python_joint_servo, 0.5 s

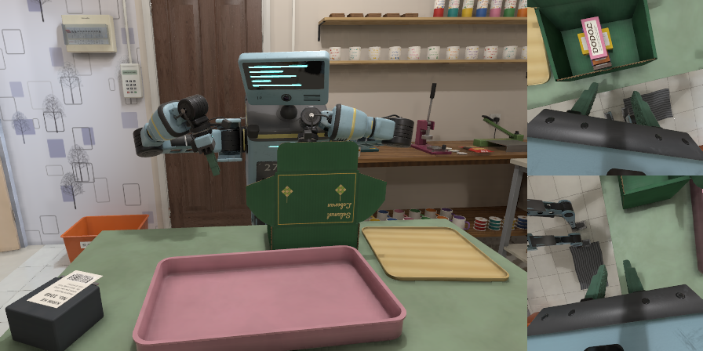R joints 128 64 -66 112 114 -102 -36, 444 -287 204, 0 28 -96, 100 0 0, 30. L joints 133 20 -79 118 83 -92 71, 447 0 162, 35 -17 -92, -45 -89 -1, 59. Torso joints 308. Base. Camera 1501 -226 472, -96 8 -27, 9 100 -1
right.servo_j([2.236, 1.125, -1.158, 1.949, 1.984, -1.777, -0.634])
right.gripper.move(0.030)
left.servo_j([2.322, 0.349, -1.376, 2.056, 1.447, -1.601, 1.240])
left.gripper.move(0.059)
torso.move(0.308)
base.move(0.000, 0.000, 0.000)

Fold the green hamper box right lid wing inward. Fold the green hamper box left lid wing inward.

right.servo_j([2.242, 1.022, -1.165, 1.842, 1.946, -1.792, -0.639])
left.servo_j([2.304, 0.456, -1.328, 1.998, 1.509, -1.568, 0.910])
left.gripper.move(0.030)
